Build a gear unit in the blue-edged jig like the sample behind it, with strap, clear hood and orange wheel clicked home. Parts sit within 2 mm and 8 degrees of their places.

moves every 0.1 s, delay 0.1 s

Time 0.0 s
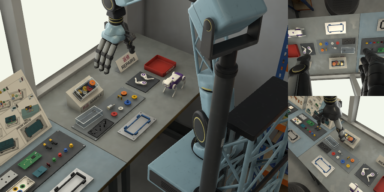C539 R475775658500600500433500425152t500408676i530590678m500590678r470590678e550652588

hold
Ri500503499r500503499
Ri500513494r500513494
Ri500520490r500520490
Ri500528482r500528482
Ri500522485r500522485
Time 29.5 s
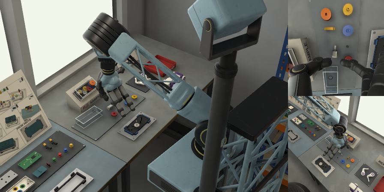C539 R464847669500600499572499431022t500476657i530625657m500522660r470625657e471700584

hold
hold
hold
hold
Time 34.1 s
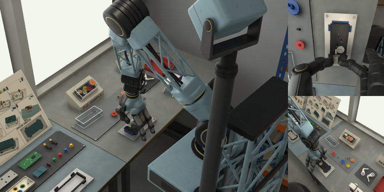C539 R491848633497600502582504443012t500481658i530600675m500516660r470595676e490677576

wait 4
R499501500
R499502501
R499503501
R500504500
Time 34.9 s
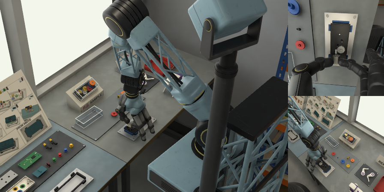C539 R491848633497600502582504443012t500481658i530600675m500516660r470595676e489678576

R500505500
R500505500
R500505500
R500503500
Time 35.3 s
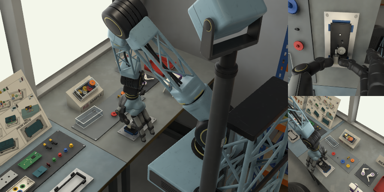C539 R491851633497600502582504443012t500481658i530600675m500516660r470595676e489679578

R500502500
R500502500
hold
R500501500
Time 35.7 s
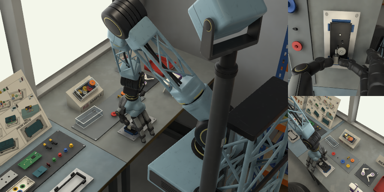C539 R491852633497600502582504443012t500481658i530600675m500516660r470595676e488679579

R501501500
hold
R500501500
hold
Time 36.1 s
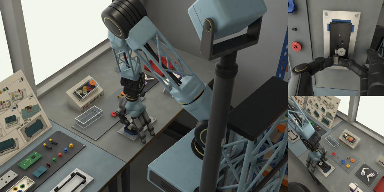C539 R491852633497600502582504443012t500481658i530600675m500516660r470595676e488680579

hold
hold
R500501500t500503498m500495497
Rt500501500m500499500
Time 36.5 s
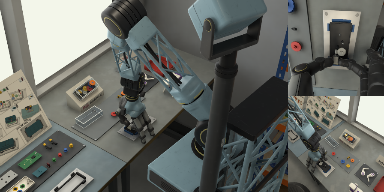C539 R491852633497600502582504443012t500481658i530600675m500516660r470595676e488680580

Rt500499500m500501500
R500500500
Rt500498500m500502501
Rt500498500m500503501
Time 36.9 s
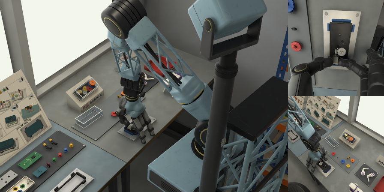C539 R491852633497600502582504443013t500480658i530600675m500516660r470595676e488680580

Rt500498500m500504501
hold
Rt500499500m500504501
R500499500
Rm500503501
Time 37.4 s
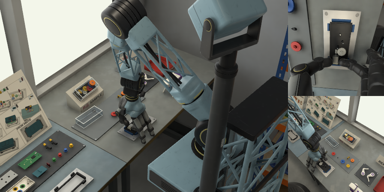C539 R491852633497600502582504443018t500478658i530600675m500520661r470595676e488680579

Ri500508495m500501500r500510495
Ri500514491m500499500r500517491
Ri500515490r500523486
Ri500515489m500499499r500518487
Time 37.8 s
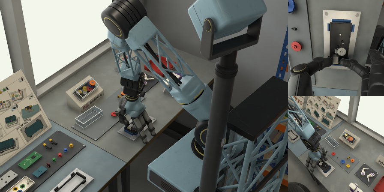C539 R491852633497600502582504443019t500478658i530613666m500520661r470615666e488680579

R500498501t500498499i500512491m500501499r500510492
R501492502t500496500i500509493m500504500r500505496
R501486507500499500500t500496500i500505496m500504500r500507494
R502486524500497500500t500497500i500502498r500508493
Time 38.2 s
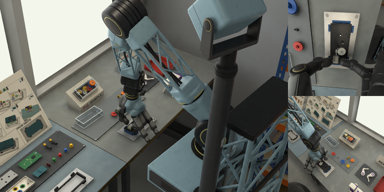C539 R491848635497600502583504444025t500475658i530624658m500523660r470622660e489678578

R502490542499495499500r500505496
R504494552499493499500
R504495554499492499500i500502498
R504496554500492499500i500503497
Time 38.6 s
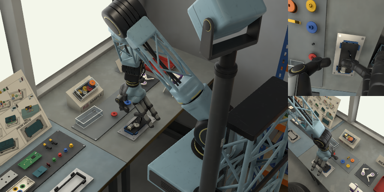C539 R492845655498600501588502452027t500474658i530622659m500524660r470624657e488683586

R503497555500492499500
R504498554500492499500
R504499552500493500500i500504496
R503501545501494500500
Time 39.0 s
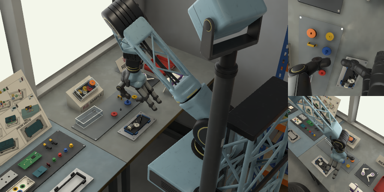C539 R492845681500600499593500464027t500474658i530622659m500524660r470625657e486691600

R502502536501496500500
R501505523
R501506513501499500500
R501505504
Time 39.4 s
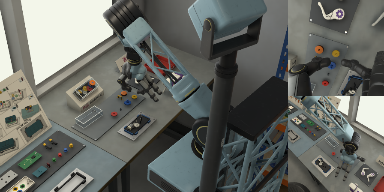C539 R493847690500600500594499467027t500474658i530622659m500524660r470625657e486697607

R500501500
hold
hold
R500500500
hold
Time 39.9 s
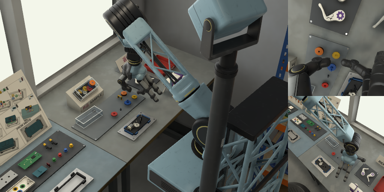C539 R493847690500600500594500467027t500474658i530622659m500524660r470625657e486697607

hold
R500506500
R501513500e496509505
R501516500e496510506
R500514499e497509506
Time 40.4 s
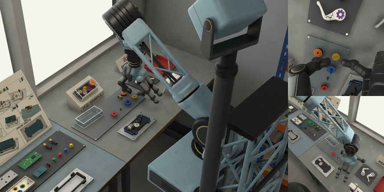C539 R493851690500600500594500467027t500474658i530622659m500524660r470625657e485700609

R500510499
R500507500
R500504500
hold
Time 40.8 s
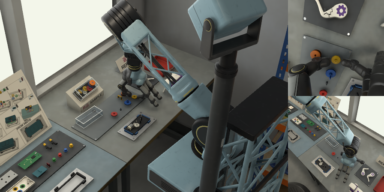C539 R493855689500600500594500467027t500474658i530622659m500524660r470625657e484701610

hold
Rt500502500i500503498m500498500
Rt500505500m500495500
hold
Rt500504500m500495500
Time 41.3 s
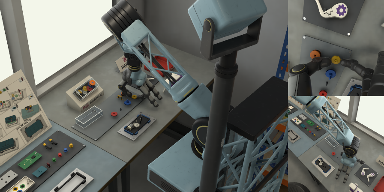C539 R493855689500600500594500467019t500477658i530624657m500520660r470625657e484701610

Rt500503500m500495500
Rt500500499m500497498r500499500
Rt500502498i500495505m500494497r500496504
Rt500501498i500493506m500496497r500493506
Rt500503498i500493506m500494498
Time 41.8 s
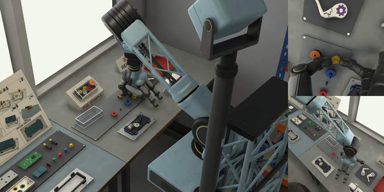C539 R493855689500600500594500467018t500477658i530622660m500519660r470621660e485701610

Rt500504499r500494505
Rt500504498m500493497r500494504
Rt500505498i500501499m500492497r500495504
Ri500501500m500491496r500495504
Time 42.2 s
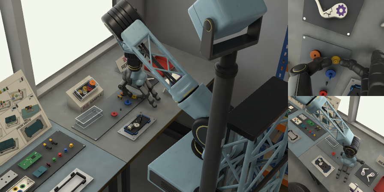C539 R493855689500600500594500467018t500477658i530613667m500519660r470614666e485701610

R500499500t500506498i500500499m500490496r500494504
R500493499t500506497i500499500r500497502
R500486495t500507497i500495503m500489495
R501483481499501500500t500508496i500492505m500488494r500497502
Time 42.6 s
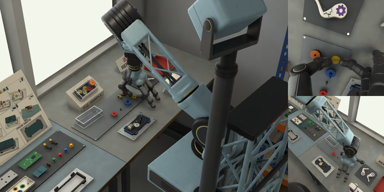C539 R493852688500600500594500466018t500477658i530611667m500518660r470610669e485699609

R502483466499502500500
R503486455500502499500t500509496i500492505m500487494r500495503
R503490451500503499500i500492504r500496502
R502494450499503499500
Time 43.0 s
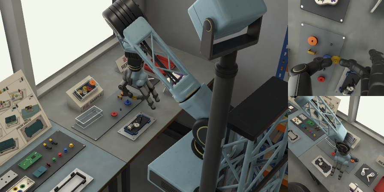C539 R495846671500600500593500463017t500478658i530602673m500519661r470605672e487688596

R502496451498503499500i500495502m500486493r500496502
R503497452i500496502r500495502
R503498454499502499500
R503500460499502499500r500495502
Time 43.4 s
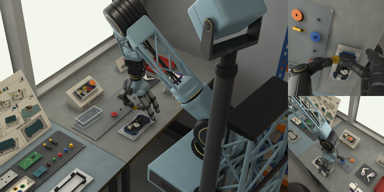C539 R496844650501600499592499460017t500478659i530596676m500519661r470599674e490680585

R501502468r500495502
R500505481499501500500
R501507492
R501506498
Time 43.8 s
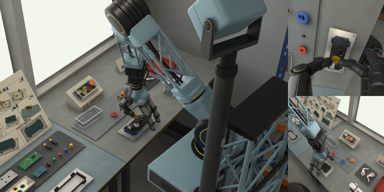C539 R497846641501600499591498458017t500478659i530595676m500519661r470595676e491678581

hold
hold
hold
hold
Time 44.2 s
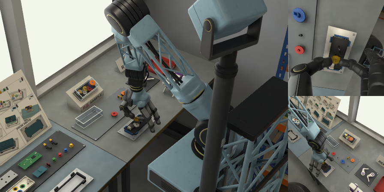C539 R497847640501600498591498458017t500478659i530595676m500519661r470595676e490678582

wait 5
R500502500e496503499
R500503500
R499503500
R500503500
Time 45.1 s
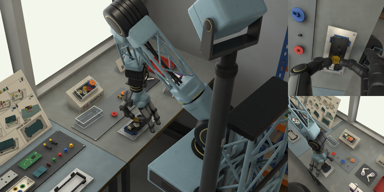C539 R497848640501600498591498458017t500478659i530595676m500519661r470595676e489680582

hold
R500502500
hold
R500502500
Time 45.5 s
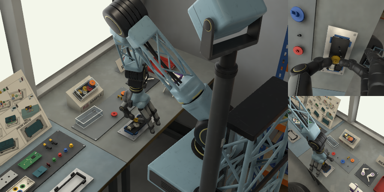C539 R497849640501600498591498458017t500478659i530595676m500519661r470595676e489680583

R500502500
R500503500
R500503500
R500504500
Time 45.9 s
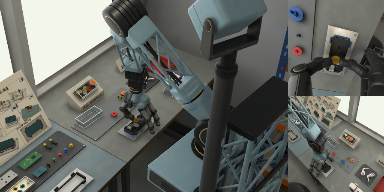C539 R497850640501600498591498458017t500478659i530595676m500519661r470595676e489681584

R500504500
R500503500
hold
hold
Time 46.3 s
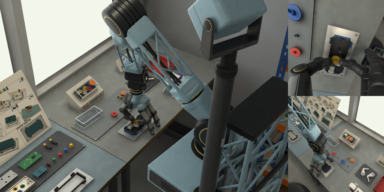C539 R497851640501600498591498458017t500478659i530595676m500519661r470595676e488682585

Rt500507496m500490495
R500501500t500502499m500496499
R500500500t500499500m500501500
hold
Rt500498500
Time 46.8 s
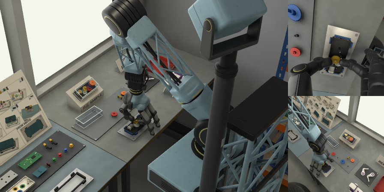C539 R497851640501600498591498458018t500477658i530595676m500519661r470595676e488681585

Rm500502500
Rt500496500i500505497m500504500r500505497
Rt500497500i500517491m500504500r500517491
Ri500517491r500520488
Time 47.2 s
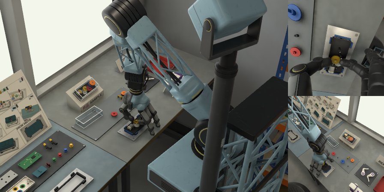C539 R497851640501600498591498458024t500474658i530601673m500522661r470600673e488682585

R500498500t500501500i500516490m500501500r500517489
R500492500500498500500t500498500i500512491m500503500r500513491
R499485500500494500500i500510492m500503499
R495481504500481500500i500509493r500506495
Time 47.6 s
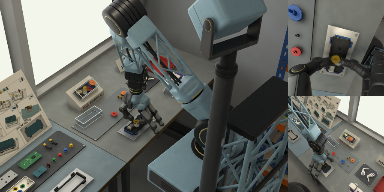C539 R497848640501600498593498462028t500473658i530619662m500525661r470620661e490679582

R489482508500469500500r500504496
R485487511500463500500
R484492511501461500500i500501499r500503498
R484495510501461501500i500502498
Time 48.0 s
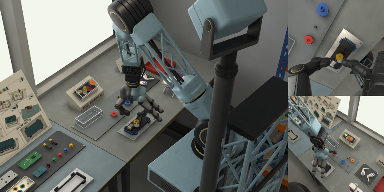C539 R491842644502600500599498514030t500472658i530623659m500526660r470624657e495675582

R485497510500461501500
R485498510500461500500
R486499510500462500500i500503497
R486500510500462501500
